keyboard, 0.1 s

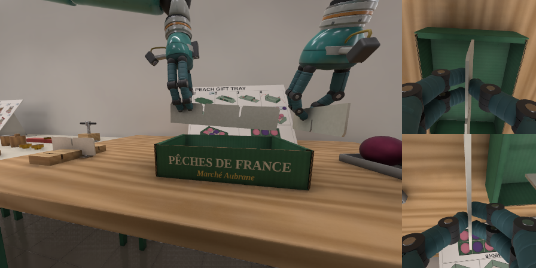R 235 -14 303, 2 91 42, -98 -5 17, 0, tips 0 -7 145, 12 7 146, -12 7 146. L -36 -30 323, 9 100 -2, 19 0 98, 0, tips 0 6 142, 12 -8 145, -12 -8 145. Base. Camera 115, 0 12 99, 100 0 0

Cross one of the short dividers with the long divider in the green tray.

L> d1 s1 index 0 0 -1
